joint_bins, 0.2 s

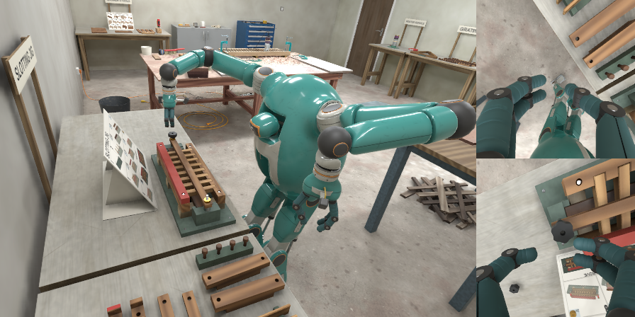R joints 86 80 -74 105 99 -85 -30, 446 -314 172, 1 1 -100, 29 96 1, 44, tips 0 -32 130, 12 30 131, -12 30 131. L joints 77 126 -73 126 -70 79 -23, 258 470 213, 0 0 -100, 76 -65 0, 25, tips 0 22 146, 12 -21 147, -12 -21 146. Torso joints 483. Base. Camera 709 883 721, -40 -76 -51, -90 42 8

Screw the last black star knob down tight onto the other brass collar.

127 126 127 123 128 128 125 90 128 128 128 128 128 128 128 128 128 128 123 130 126 127 130 131 51 128 128 128 128 128 128 128 128 128 128 141 122 128
